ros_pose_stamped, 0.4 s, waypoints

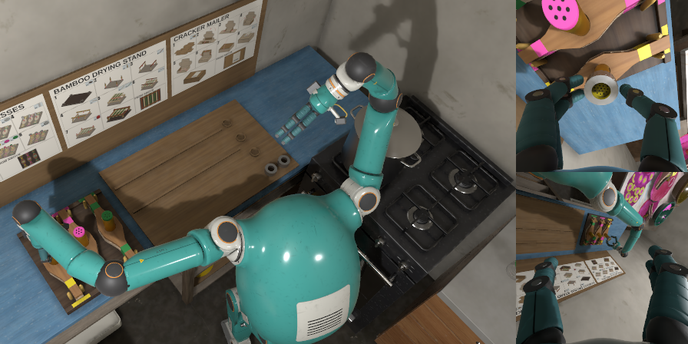R 181 37 636, 0 67 -75, -64 58 51, 126, tips 0 -75 146, 12 74 147, -12 74 147. L 283 714 147, 1 -2 -100, -99 17 -1, 51, tips 0 35 146, 12 -34 147, -12 -33 146. Base. Camera -459 524 1600, 46 -31 -83, -37 -92 13
right_pose: {position: {x: 0.1813, y: 0.0371, z: 0.6359}, orientation: {x: -0.317, y: 0.879, z: 0.334, w: 0.122}}
right_gripper: {position: 0.1261}
right_thumb: {thumb_x: 0.0000, thumb_y: -0.0749, thumb_z: 0.1456}
right_index: {index_x: 0.0115, index_y: 0.0737, index_z: 0.1467}
right_middle: {middle_x: -0.0115, middle_y: 0.0737, middle_z: 0.1467}
left_pose: {position: {x: 0.2834, y: 0.7140, z: 0.1471}, orientation: {x: 0.644, y: -0.765, z: 0.009, w: 0.003}}
left_gripper: {position: 0.0512}
left_thumb: {thumb_x: 0.0000, thumb_y: 0.0347, thumb_z: 0.1459}
left_index: {index_x: 0.0115, index_y: -0.0340, index_z: 0.1469}
left_middle: {middle_x: -0.0115, middle_y: -0.0332, middle_z: 0.1463}
base: {forward: 0.0000, left: 0.0000, turn_left: 0.000}

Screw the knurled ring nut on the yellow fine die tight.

right_pose: {position: {x: 0.1821, y: 0.0377, z: 0.6366}, orientation: {x: -0.317, y: 0.879, z: 0.335, w: 0.122}}
right_index: {index_x: 0.0115, index_y: 0.0736, index_z: 0.1468}
right_middle: {middle_x: -0.0115, middle_y: 0.0736, middle_z: 0.1468}
left_pose: {position: {x: 0.2836, y: 0.7137, z: 0.1476}, orientation: {x: 0.673, y: -0.740, z: 0.010, w: 0.003}}
left_gripper: {position: 0.0430}
left_thumb: {thumb_x: 0.0000, thumb_y: 0.0287, thumb_z: 0.1449}
left_index: {index_x: 0.0115, index_y: -0.0280, index_z: 0.1459}
left_middle: {middle_x: -0.0115, middle_y: -0.0282, middle_z: 0.1463}
